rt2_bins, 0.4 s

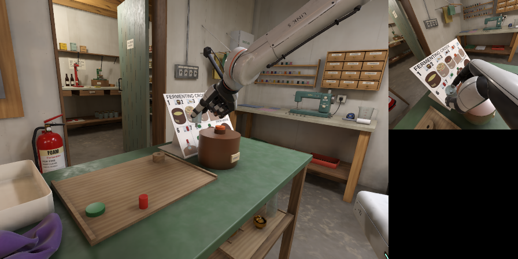R 698 -204 209, 70 -7 -71, -11 -99 0, 17, tips 22 40 176, 21 93 178, 10 64 90, -15 60 80, -31 59 72. Camera 418 526 341, 36 -90 -25, -92 -38 5

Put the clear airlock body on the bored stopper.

0 77 97 141 128 127 104 251 128 128 128 128 128 128 128 128 128 128 128 128 128 128 128
